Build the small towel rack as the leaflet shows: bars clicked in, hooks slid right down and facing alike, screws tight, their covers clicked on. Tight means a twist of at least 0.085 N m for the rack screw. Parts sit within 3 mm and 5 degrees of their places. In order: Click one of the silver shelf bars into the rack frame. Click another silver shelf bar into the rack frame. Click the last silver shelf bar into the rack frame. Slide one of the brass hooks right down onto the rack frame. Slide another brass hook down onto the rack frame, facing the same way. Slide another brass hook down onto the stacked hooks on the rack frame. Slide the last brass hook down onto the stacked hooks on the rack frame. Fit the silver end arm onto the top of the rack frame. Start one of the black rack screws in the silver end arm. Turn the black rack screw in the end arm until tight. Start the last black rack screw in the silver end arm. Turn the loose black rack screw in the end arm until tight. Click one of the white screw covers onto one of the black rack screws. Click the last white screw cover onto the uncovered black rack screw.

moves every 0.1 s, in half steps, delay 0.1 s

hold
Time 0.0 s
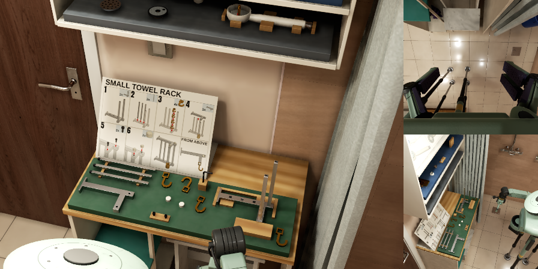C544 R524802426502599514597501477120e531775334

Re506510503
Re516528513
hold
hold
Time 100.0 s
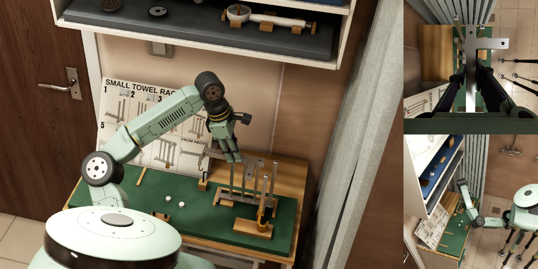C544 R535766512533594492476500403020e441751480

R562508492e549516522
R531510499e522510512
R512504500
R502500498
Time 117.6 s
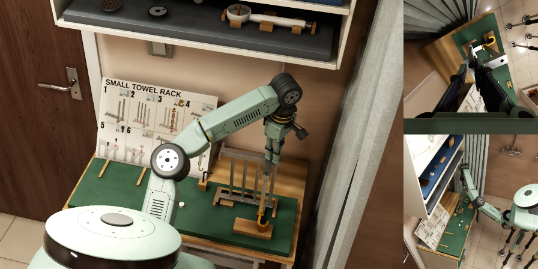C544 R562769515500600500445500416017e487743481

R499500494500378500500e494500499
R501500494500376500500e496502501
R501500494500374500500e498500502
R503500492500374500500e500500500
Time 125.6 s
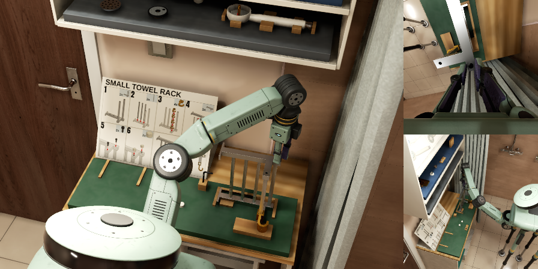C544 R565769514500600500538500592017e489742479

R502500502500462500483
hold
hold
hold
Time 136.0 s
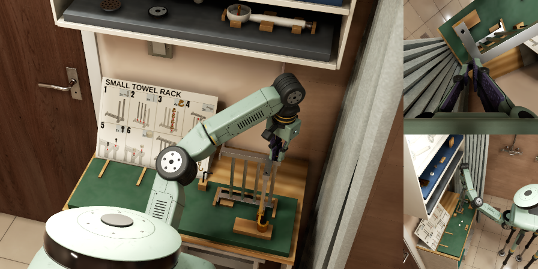C544 R565769515500600500429500571009e491749483

hold
hold
R500500502500500500510
R500500502500500500508
R500502500
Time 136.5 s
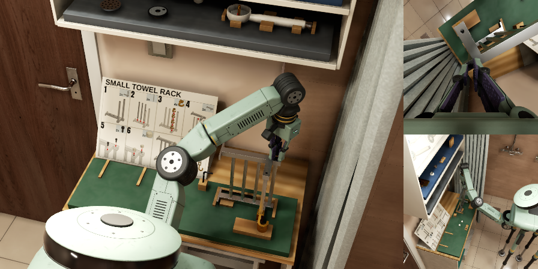C544 R565769516500600500429500571013e491749483

hold
R500500500500496500500
R498500502500460500500
R495500503500412500500
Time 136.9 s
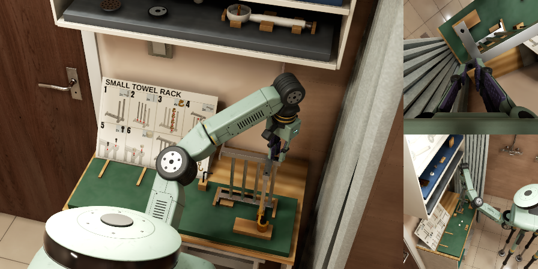C544 R565769516500600500427500568017e491749483

R493500503500384500500
R494500501500378500500
R494500499500374500500
R494500499500374500500
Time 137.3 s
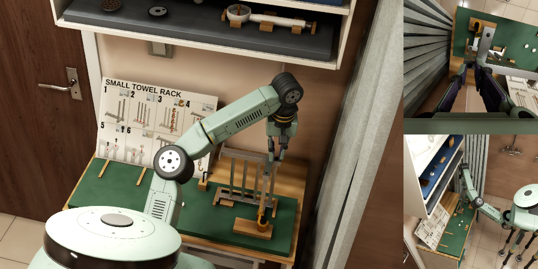C544 R563769516500600500400500493017e489747482

R494500497500374500500
R494500497500376500500
R495500495500376500500
R497500493500376500500
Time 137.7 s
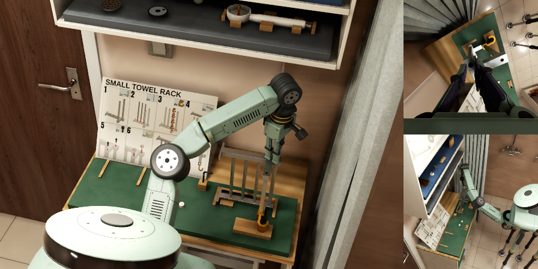C544 R562769515500600500443500418017e487744481

R499500492500374500500e494494499
R499500494500374500500e495502503
R501500494500374500500e497504504
R503500494500378500500e500502500
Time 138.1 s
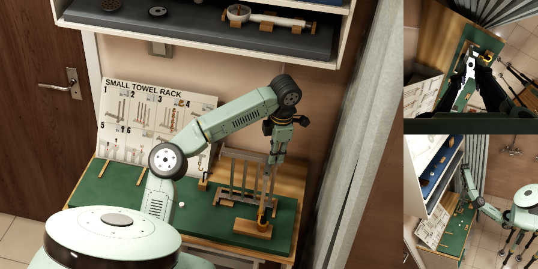C544 R562769514500600500529500404017e486742480

R505500495500376500500e502500498
R507500495500374500500e504500499
R507500497500376500500e504500499
R506500499500374500500e506502499
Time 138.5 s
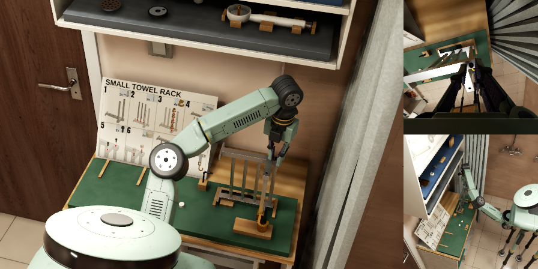C544 R563769513500600500592500462017e486742480

R506500501500374500500e506502499
R506500501500376500500e506502499
R506500501500376500500e508500499
R506500503500378500500e508500499
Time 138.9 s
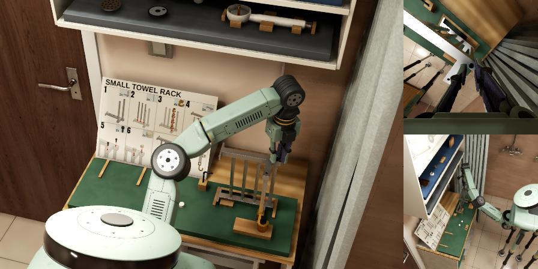C544 R564769513500600500587500549017e488742480

R505498505500374500500e508500499
R503500507500378500500
R501500504500416500500e504500499
R500500502500462500483
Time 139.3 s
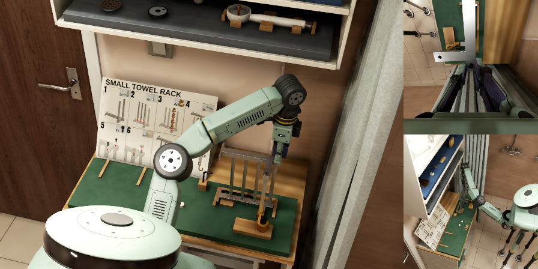C544 R565769514500600500519500598017e489742479

hold
hold
hold
hold
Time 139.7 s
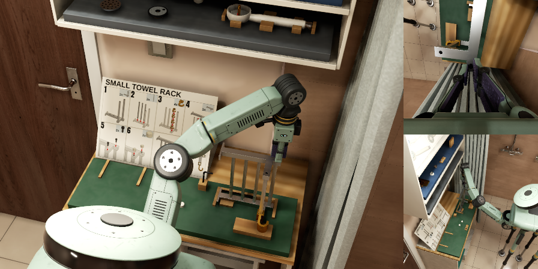C544 R565769514500600500512500599009e489742479

hold
hold
hold
R502500500500504500500
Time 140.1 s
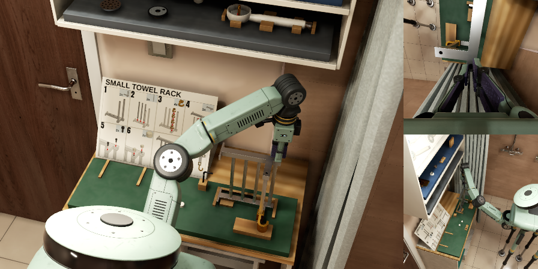C544 R565769514500600500512500599008e489742480

R502500498500538500500
R501500496500582500500
R499500494500608498500
R497500493500616498500
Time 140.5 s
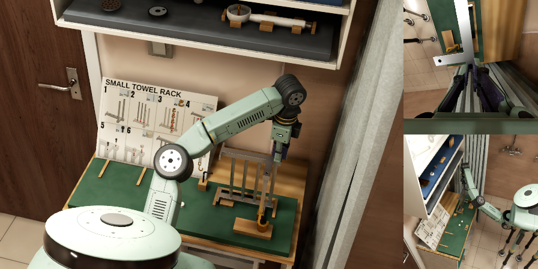C544 R565769514500600500548500588008e489743480

R495500495500618500500
R495500495500618502500
R494500497498618502500
R494502497498616500500
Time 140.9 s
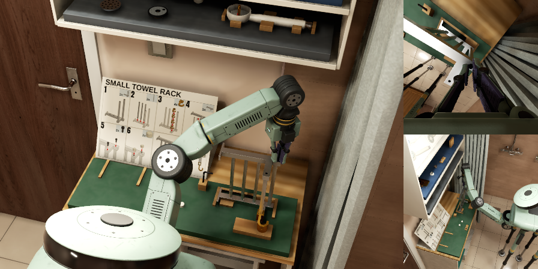C544 R564769513500600501597500523007e488746482

R494502499500616500500
R494502501500618500500
R493502503500616502500e497506504
R493502505500618502500
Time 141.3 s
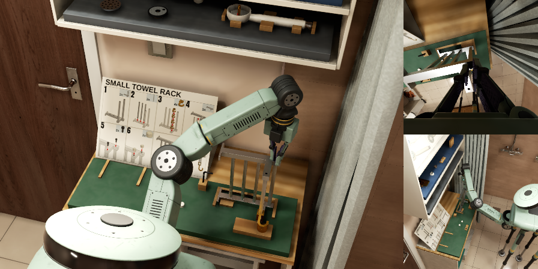C544 R563769513500600500583500444007e488749484

R493502505500618502500e498500500
R495502507500614500500
R495502505500578500500e498498500
R495502503500536502500
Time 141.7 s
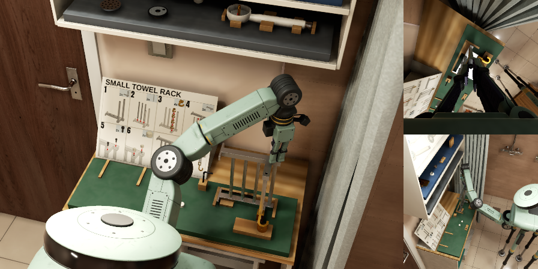C544 R563769514501600500517500401007e488749484

hold
hold
R495502503500524502500
R495502505500548502500e498496498
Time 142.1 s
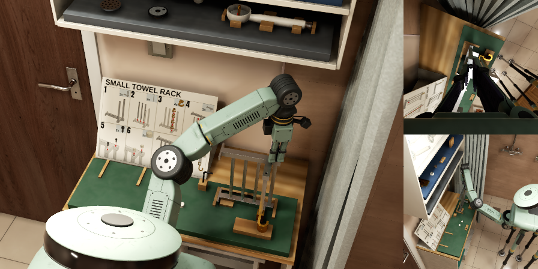C544 R563769514501600500507500400007e488749484

R495502505500560502500
R495502505500562500500
R495502505500562500500
R497502506500562502500e502498498
